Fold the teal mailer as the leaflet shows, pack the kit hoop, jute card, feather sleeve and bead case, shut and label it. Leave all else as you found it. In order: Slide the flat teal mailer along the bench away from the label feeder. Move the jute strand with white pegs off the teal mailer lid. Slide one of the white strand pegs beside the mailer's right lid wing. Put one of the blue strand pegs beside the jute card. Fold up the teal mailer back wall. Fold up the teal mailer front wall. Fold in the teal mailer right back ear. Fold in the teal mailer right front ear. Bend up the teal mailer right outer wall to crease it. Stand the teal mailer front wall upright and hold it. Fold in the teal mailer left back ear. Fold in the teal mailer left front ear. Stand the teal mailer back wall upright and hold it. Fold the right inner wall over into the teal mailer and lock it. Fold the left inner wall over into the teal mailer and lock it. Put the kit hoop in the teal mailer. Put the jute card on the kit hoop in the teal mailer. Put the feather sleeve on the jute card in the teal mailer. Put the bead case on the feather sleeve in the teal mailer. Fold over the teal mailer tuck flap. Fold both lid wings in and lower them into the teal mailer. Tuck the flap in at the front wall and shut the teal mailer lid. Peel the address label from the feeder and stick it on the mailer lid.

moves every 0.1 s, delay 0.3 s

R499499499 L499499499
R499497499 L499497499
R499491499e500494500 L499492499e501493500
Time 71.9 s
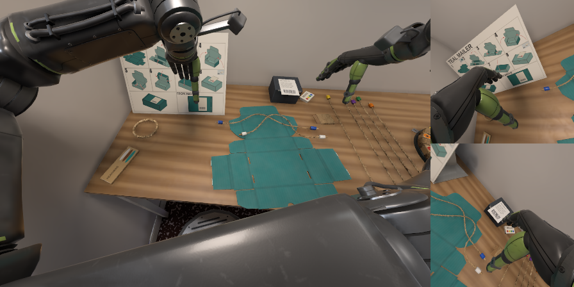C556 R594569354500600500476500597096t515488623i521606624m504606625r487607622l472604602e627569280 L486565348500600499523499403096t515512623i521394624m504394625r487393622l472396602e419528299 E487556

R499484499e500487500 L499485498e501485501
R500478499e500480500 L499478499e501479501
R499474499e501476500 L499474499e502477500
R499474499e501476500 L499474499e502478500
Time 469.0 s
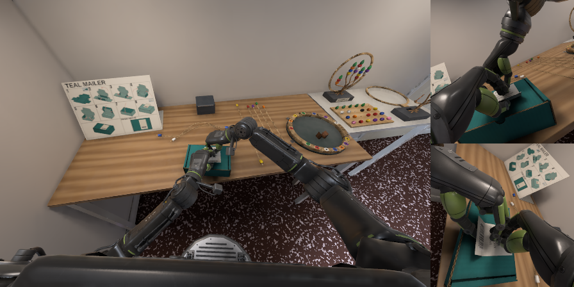C550 R500634354492600503408491538000t516544624i524551625m506550625r490543556l478542551e582599296 L498632341533577554501557418018t514472624i523439625m506439625r490459565l478460558e426627246 E502550

R501503500 Lt502494500
Ll500501501
L500498499500499500500t502495499
L500499500500493500500t500499500
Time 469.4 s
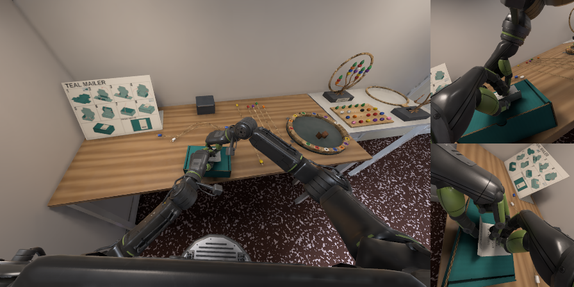C550 R499634354492600503408491538000t516544624i524551625m506550625r490543556l478542551e582599296 L498632341533577554501557418016t515470625i523439625m506439625r490460566l479460559e426627246 E502550

L500499501500487500500t499501500e528507490
L501499500500484500500t499502500e529507493
L501499501500483500500e525505500
L500499501500483500500e523503505
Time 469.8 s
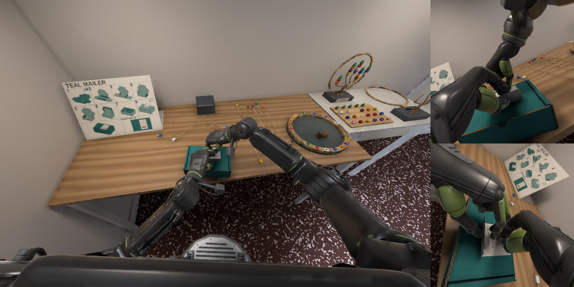C550 R500634354492600503408491538000t516544624i524551625m506550625r490543556l478542551e582599296 L498631341528577557509557419012t516466624i523439625m506439625r490460566l478461560e432628244 E502550

L500498501500484500500e520502508
L500496501500488500500e516501508
L500495500500492500500e511500508
L500494500500495500500e504499508
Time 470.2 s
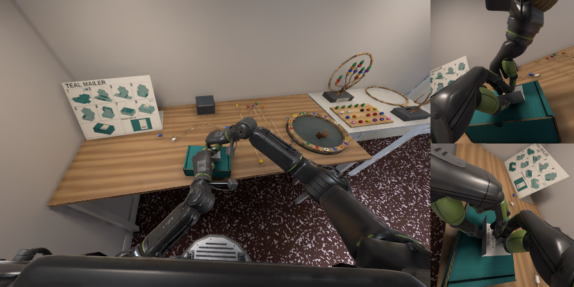C550 R499634354492600503408491538000t516544624i524551625m506550625r490543556l478542551e582599297 L497631342513577562528558423013t515467624i523439625m506439625r490460566l478461560e441630245 E502550

L500495500e498499509
hold
L500498499
hold
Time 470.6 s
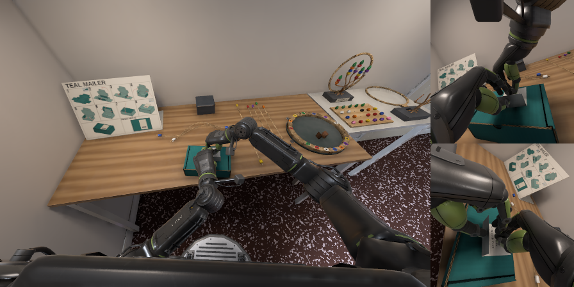C550 R499634354492600503408491538000t516544624i524551625m506550625r490543556l478542551e582599296 L497629342508577563534558426013t515467624i523439625m506439625r490460566l478461560e443630249 E502550

hold
L499496499
L499493498
L500491498e498499505
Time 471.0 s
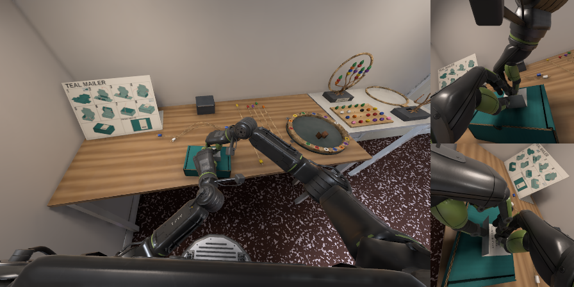C550 R499634354492600503408491538000t516544624i524551625m506550625r490543556l478542551e582599296 L497628342508577563534558426013t515467624i523439625m506439625r490460566l478461560e443630249 E502550

L500491497e495499508
L497490494e491498508
L495489490e491499503
L493489487
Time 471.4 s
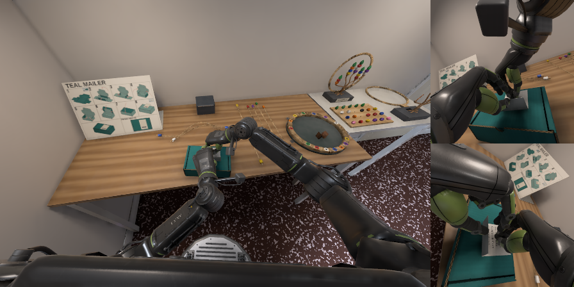C550 R499634354492600503408491538000t516544624i524551625m506550625r490543556l478542551e582599296 L497625341508577563534558426013t515467624i523439625m506439625r490460566l478461560e442629251 E502550

L493490486
L496493491
hold
hold
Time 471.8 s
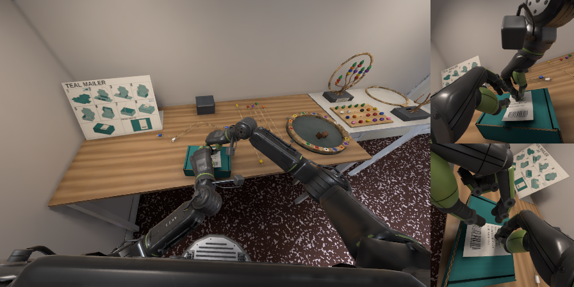C550 R499634354492600503408491538000t516544624i524551625m506550625r490543556l478542551e582599296 L495621336508577563534558426013t515467624i523439625m506439625r490460566l478461560e439629250 E502550

hold
L479496505501504504500t500512500i500488500m500487500
R501501499 L458492511502507508500t500514500i500486500m500486500e451490507
R500495495 L448489514502508509500m500488500e439483509
R499488489 L449489514502508509500e439477507
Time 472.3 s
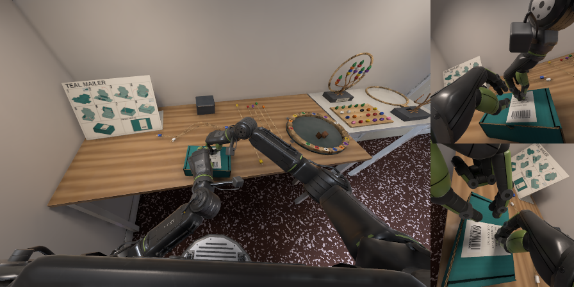C550 R499634354492600503408491538000t516544624i524551626m506550625r490543556l478542551e582599296 L491620337507577563531559425018t515469624i524437625m506437625r490460566l478461560e435629250 E502550

R499488480 L450489513503508510500e439470503
R500494473500499500500 L451490512503508510500e440464500
R499500472 L451490512502508510500e442458498
R499503476500499500500 L454491512502507509500e449456496
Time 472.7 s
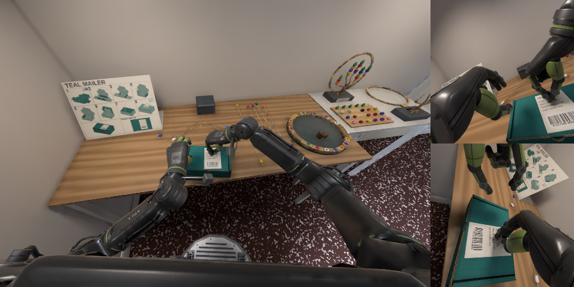C550 R500631349492600503408491538000t516544624i524551625m506550625r490543556l478542551e585599295 L470616342504576565514564424041t515481624i524425625m506425625r490460566l478461560e410619252 E502550

R500508485 L471493508502504506500
R500511494
R501508498t500504499i499496499m500497499r500500499l500500499 L501499499500500500500
Rt500502499i499497499m500498499r500499501l501499501
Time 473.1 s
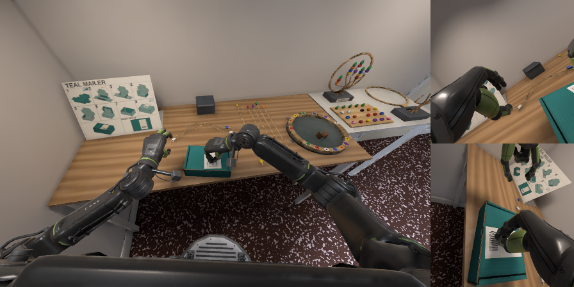C550 R499632340492600503407491537000t516544624i524551625m506550625r490543556l478542551e588601291 L451613348502574567498567426042t515481624i523425625m506425625r490460566l478461560e390603251 E502550

Rt500505498i498496498m499497498r500499502l501499502 L501499499
Rt500506498i498495498
Rt500508497i498495498m499496498r500501500l501500500
Rr500501499l500500499
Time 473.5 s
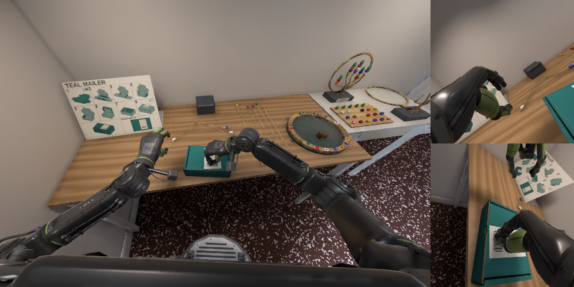C550 R499634340492600503407491537000t516543624i524551626m506550625r490542557l478541552e588602291 L451613348502574567498567426042t515481624i523425625m506425625r490460566l478461560e389602251 E502550

Rt501508497r500501498l500501499
Rm500496498l500501499
hold
R501501500
R501502500
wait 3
R502489499
R507476499500502500500i499495498
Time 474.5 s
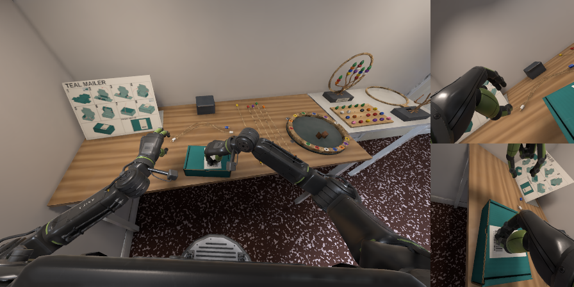C550 R499634340492600503407491537000t515544624i523551626m506550625r490543556l478542551e588602291 L451613348502574567498567426042t515481624i523425625m506425625r490460566l478461560e389603251 E502550

R519469500501508501500t500500499i500502500m500503500r500499501l500499501
R533472500502514502500t500486501i501513501m501514501r500498506l501499503
R541476499502516503500t500476501i501519501m500519501l501498507
R543479499502517503500t500477501i500520500m500522501l501498506
